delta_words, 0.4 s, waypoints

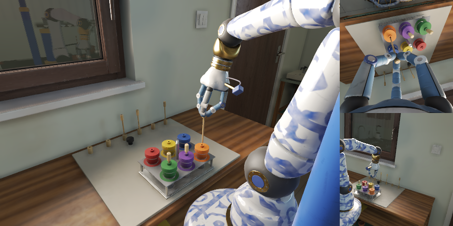R 115 282 619, -23 97 0, -97 -23 -3, 6, tips 0 -10 145, 8 6 145, -12 7 146. Base. Camera 522, 0 42 91, 100 0 0

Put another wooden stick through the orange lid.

R down 12 open 12t499518489i471487478m531484476
